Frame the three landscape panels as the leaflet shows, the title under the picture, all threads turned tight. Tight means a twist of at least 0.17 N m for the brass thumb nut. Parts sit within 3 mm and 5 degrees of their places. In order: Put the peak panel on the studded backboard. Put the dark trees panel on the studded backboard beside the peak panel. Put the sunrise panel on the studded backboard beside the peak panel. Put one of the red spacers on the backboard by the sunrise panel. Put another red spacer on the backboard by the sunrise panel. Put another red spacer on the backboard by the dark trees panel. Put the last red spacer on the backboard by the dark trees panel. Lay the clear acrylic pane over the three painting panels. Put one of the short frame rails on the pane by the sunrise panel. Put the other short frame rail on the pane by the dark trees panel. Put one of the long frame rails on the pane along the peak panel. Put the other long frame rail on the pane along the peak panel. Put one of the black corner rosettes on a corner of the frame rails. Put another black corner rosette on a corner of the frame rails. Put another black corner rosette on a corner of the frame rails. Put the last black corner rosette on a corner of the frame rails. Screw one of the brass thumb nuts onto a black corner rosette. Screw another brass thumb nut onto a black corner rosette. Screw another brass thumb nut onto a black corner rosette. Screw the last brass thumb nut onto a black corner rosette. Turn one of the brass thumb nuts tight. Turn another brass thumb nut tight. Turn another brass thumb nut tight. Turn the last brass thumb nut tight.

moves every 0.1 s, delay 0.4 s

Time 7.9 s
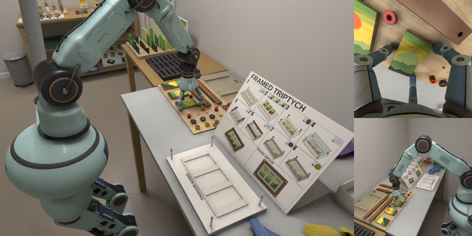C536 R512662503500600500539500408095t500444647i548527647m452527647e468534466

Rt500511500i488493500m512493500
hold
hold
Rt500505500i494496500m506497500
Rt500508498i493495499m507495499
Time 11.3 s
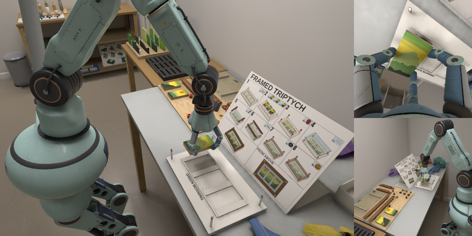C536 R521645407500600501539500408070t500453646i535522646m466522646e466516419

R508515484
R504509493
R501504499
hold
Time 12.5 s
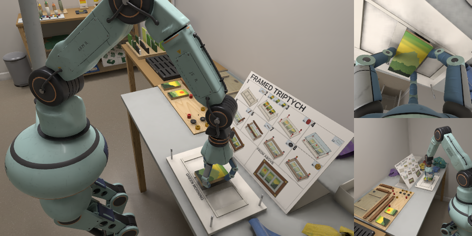C536 R529656384500600500540500408070t500453646i535522646m466522646e477527406

R500503500
R500502500
R500501500
Rt500503500i502498501m498498501
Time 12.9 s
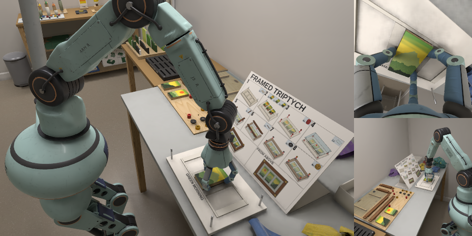C536 R530659384500600500540500408070t500453646i535522646m466522646e478530405

Rt500505501i504497502m496497502
Rt500508501i505496503m495496502
R500502500t500507500i503498501m497498501
Rt500502500i501499500m500499500
Rt500499499i501501499m500501499
R500503500501500501500t500497499i503502499m498502499
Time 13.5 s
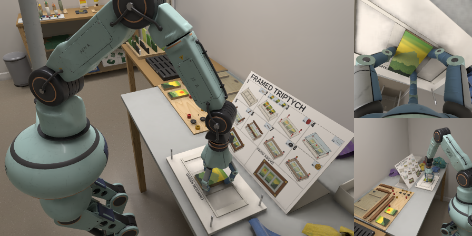C536 R530659384500600499540499408072t500452647i535522646m465522647e479530405

Rt500495499i505503499m496503499
Rt500491500i513507500m487506500
Rt500496500i515507500m485507500
Rt500499500i515506500m486506500
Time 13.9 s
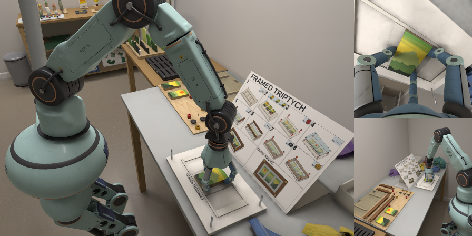C536 R530659384501600499540499408073t500451647i535522647m464522647e479530405

Rt500502500i511504500m490504500
hold
R501500500m497501500
R501495500m500499500
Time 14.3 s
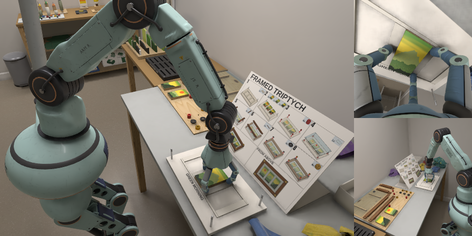C536 R530660384500600500540500408090t500443647i543526646m456526646e479530405

R500489500i500500501m504498500
R499488500i495498500m506497500
R500491500i494497500
R501495500
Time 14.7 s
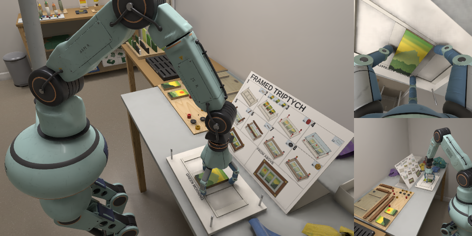C536 R530660384500600500540500408101t500445647i551529646m446530646e479530405

R500497500500500499500
Rm501500500
hold
hold
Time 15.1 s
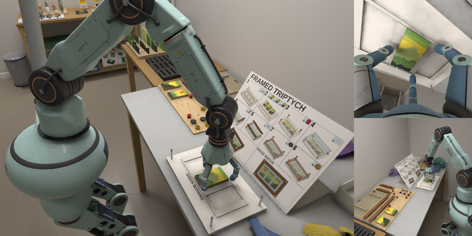C536 R530655384500600500540500408096t500445647i550528646m451528646e477528405

hold
R496493510t500499500m499500500
R490485522
R485483535
R482487544
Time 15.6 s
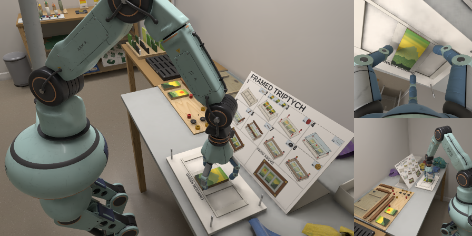C536 R530654384501600500540500408094t500445647i548527646m452527646e476527406

R481491548500501501500
R482493550
R483494550
R483495550
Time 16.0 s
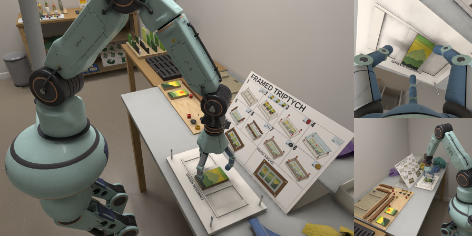C536 R526650393501600500540499408095t500444647i548527646m452527646e472521411

R483496549
R484497550
R485498552
R486499551
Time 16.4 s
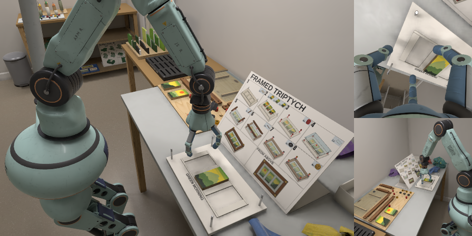C536 R518646415501600499539499408095t500444647i548527646m452527646e465515422

R486499551
R486499552
R487499552
R488500551
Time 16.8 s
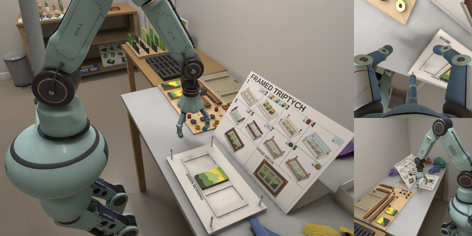C536 R511645438500600499539499408095t500444647i548527646m452527646e460512432

R488501551
R489501552
R489501552
R490502553
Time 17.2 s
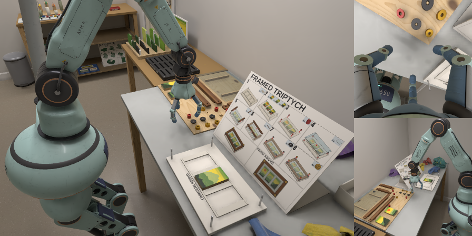C536 R504644460500600499539499408095t500444647i548527646m452527646e457512441

R491503552
R491503553
R492503552
R492504552501501500500
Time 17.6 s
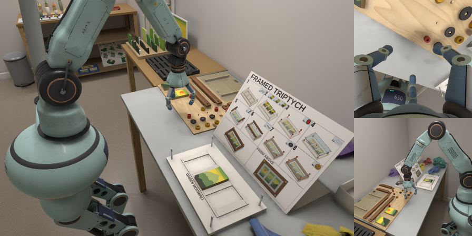C536 R499645483500600499539499408095t500444647i548527646m452527646e456515451

R493505551
R493506553
R494508553
R495509553
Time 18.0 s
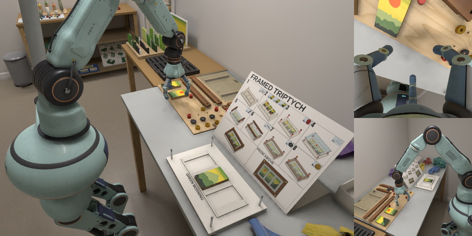C536 R495646507500600500539500408095t500444647i548527646m452527646e455521463

R496511549
R497513544
R499515532
R500514519
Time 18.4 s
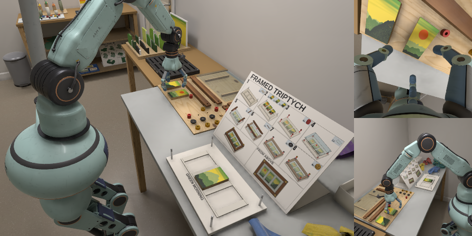C536 R492648530500600500538500408095t500444647i548527646m452527646e455530476

R500509508
R500503502
hold
R500500500
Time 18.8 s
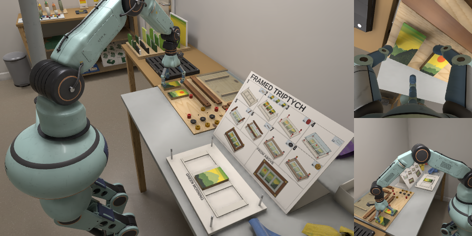C536 R491654549500600500538500408095t500444647i548527646m452527646e455543487

hold
hold
R500504499
R500509499
R500511500
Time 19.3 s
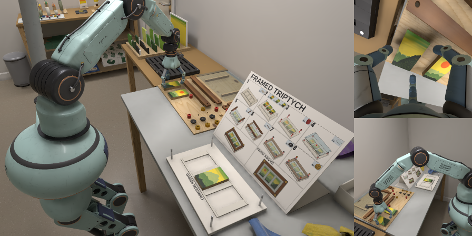C536 R491656551500600500538500408095t500444647i548527646m452527646e455546488

R500511500
R500509500500499500500
R500506500
hold
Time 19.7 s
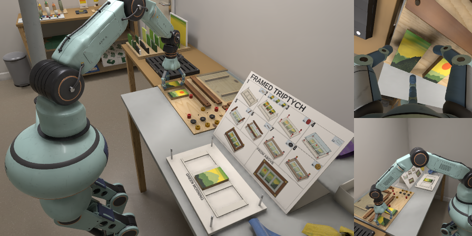C536 R491659551500600500538500408095t500444647i548527646m452527646e456547488

hold
hold
Rt500511500i488493500m513493500
hold
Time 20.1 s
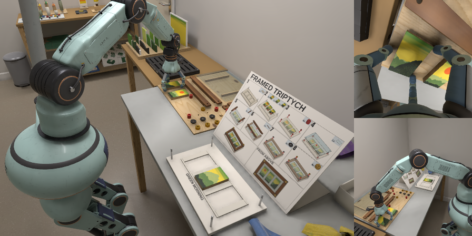C536 R491662551500600500539500408095t500444647i548527646m452527646e456549489

hold
Rt500505499i494497500m506497500
Rt500508499i493495500m507495500
Rt500511498i491493500m507493500
Rt500513497i491492499m507492499
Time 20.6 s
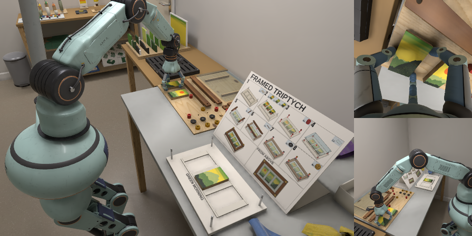C536 R491662551500600500539500408077t500452647i539523647m461523647e456549489

Rt500515497i493491498m506491498
Rt500517497i495490498m505490497
hold
hold
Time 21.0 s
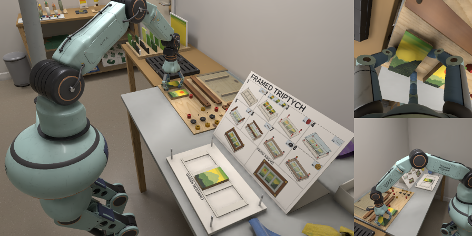C536 R491662551500600500539500408071t500453647i534522647m465522647e456549489

R501489494
R501478486
R502475471
R504478458
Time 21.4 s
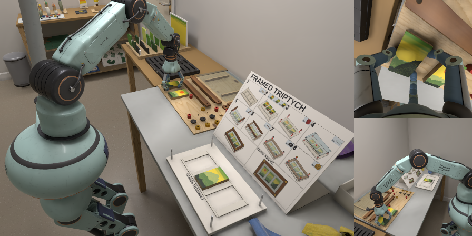C536 R491662551500600500539500408070t500453646i534522647m465522646e456549489

R505482451
R506486448
R507490448
R507492449
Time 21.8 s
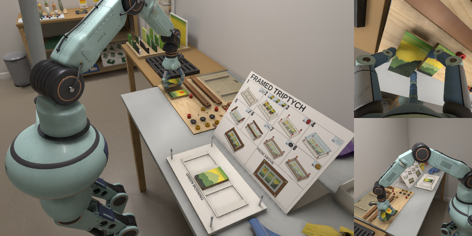C536 R492654542500600501539501408070t500453646i534522647m465522646e456541484

R508493447
R509493447
R510494448
R510495449
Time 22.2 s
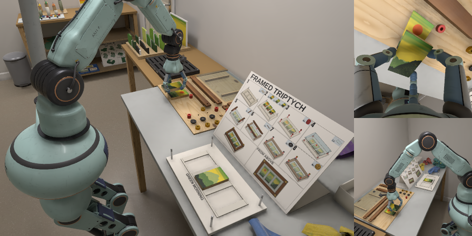C536 R495648519500600501539501408070t500453646i534522647m465522646e456527471

R510496448
R510496448
R511497448
R512498449
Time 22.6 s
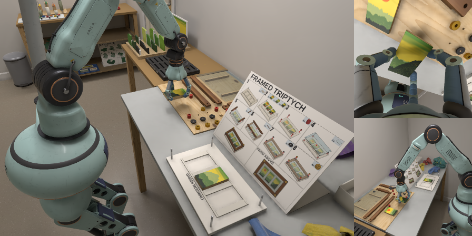C536 R499645496500600501539501408070t500453646i534522647m465522646e456519459

R512498449
R512498449
R513499449
R514499449
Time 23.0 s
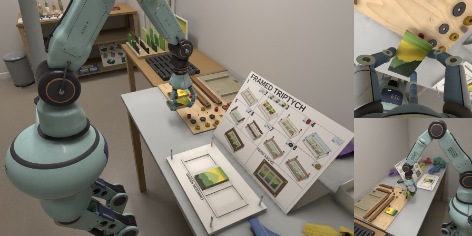C536 R503644473500600501539501408070t500453646i534522647m465522646e456514447

R514500449
R515500448
R515500449
R515501450
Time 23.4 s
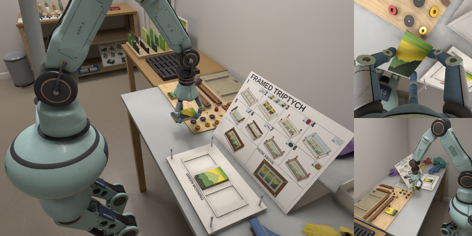C536 R509644450500600501539501408070t500453646i534522647m465522646e458512438

R515502449
R516502449
R517503450
R517504450
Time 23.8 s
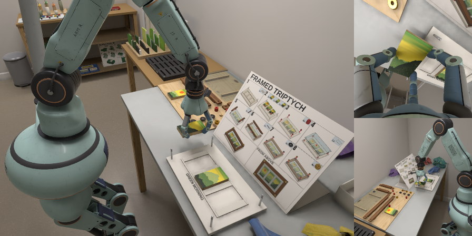C536 R515643428500600501539501408070t500453646i534522647m465522646e461513428

R517504451499499500500
R518505451
R519507450
R519508451
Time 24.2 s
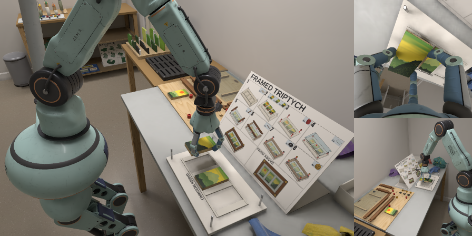C536 R522645405500600501539501408070t500453646i534522647m465522646e466516418

R519510455
R517512459
R513513470
R508512482
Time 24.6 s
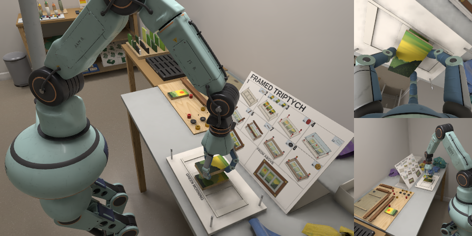C536 R530647383500600500540501408070t500453646i534522647m465522646e473523407

R504508492
R501504498
hold
hold
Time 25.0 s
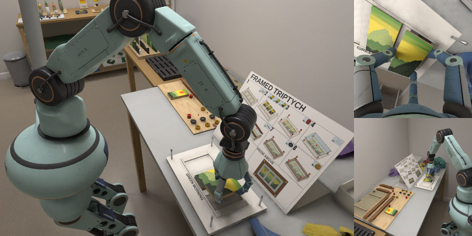C536 R537653367500600500540500408070t500453646i534522647m465522646e478532397

hold
R500502500500500498500
R500504499500500497500
R500505499
R500506500
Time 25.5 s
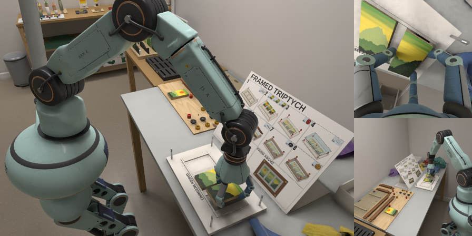C536 R538654366500600500540500408070t500453646i534522647m465522646e480535396

R500507501
R500507500
R499506500
R500504500
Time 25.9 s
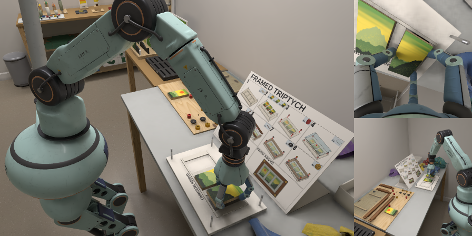C536 R538656366503600500540499408070t500453646i534522647m465522646e480535395

R500503500
R500503500
hold
Rt500503501i504498499m498498501
